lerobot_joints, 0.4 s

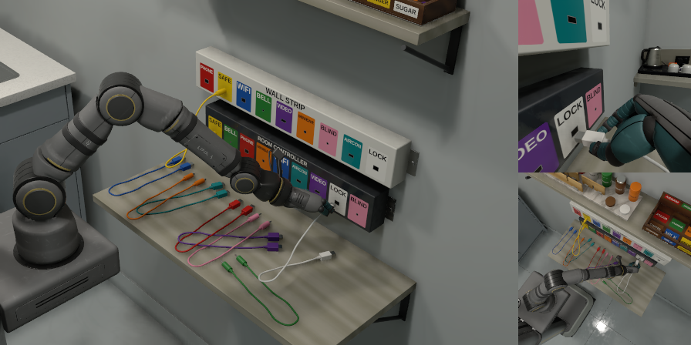R joints 30 36 -8 98 13 -14 52, 560 -359 141, 74 1 -67, 8 -99 8, 3, tips 12 29 104, 13 52 105, 6 37 53. Torso joints 574. Base. Camera -531 -1205 1139, 60 58 -55, 71 -70 3
{"j1.pos": 30.5, "j2.pos": 35.8, "j3.pos": -7.6, "j4.pos": 97.8, "j5.pos": 13.2, "j6.pos": -14.0, "j7.pos": 52.1, "grip.pos": 4, "thumb_x.pos": 11.6, "thumb_y.pos": 28.8, "thumb_z.pos": 103.9, "index_x.pos": 12.9, "index_y.pos": 51.5, "index_z.pos": 105.1, "middle_x.pos": 5.9, "middle_y.pos": 37.3, "middle_z.pos": 53.0, "t1.pos": 573.5, "forward.pos": 0.0, "left.pos": 0.0, "turn_left.pos": 0.0}

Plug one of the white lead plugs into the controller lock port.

{"j1.pos": 30.5, "j2.pos": 35.8, "j3.pos": -7.6, "j4.pos": 97.8, "j5.pos": 13.2, "j6.pos": -14.0, "j7.pos": 52.1, "grip.pos": 0, "thumb_x.pos": 14.0, "thumb_y.pos": 45.8, "thumb_z.pos": 97.9, "index_x.pos": 16.0, "index_y.pos": 33.0, "index_z.pos": 97.8, "middle_x.pos": 5.9, "middle_y.pos": 37.3, "middle_z.pos": 52.9, "t1.pos": 573.5, "forward.pos": 0.2, "left.pos": 0.0, "turn_left.pos": 0.0}
